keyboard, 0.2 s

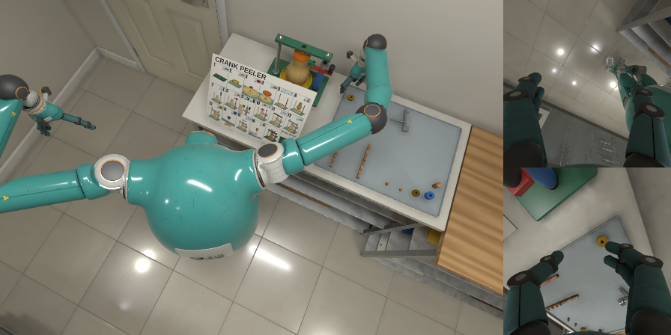R 420 1008 683, -1 100 0, 81 1 59, 61, tips 0 -44 146, 12 34 147, -12 33 147. L -620 854 409, 0 100 0, 100 0 9, 126, tips 0 75 145, 12 -74 147, -12 -74 147. Base. Camera 1131, 0 95 30, 100 0 0

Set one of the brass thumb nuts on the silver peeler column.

R> d19 f25 w3 q2 x12 thumb 0 6 0 index 0 -2 0 middle 0 -1 0
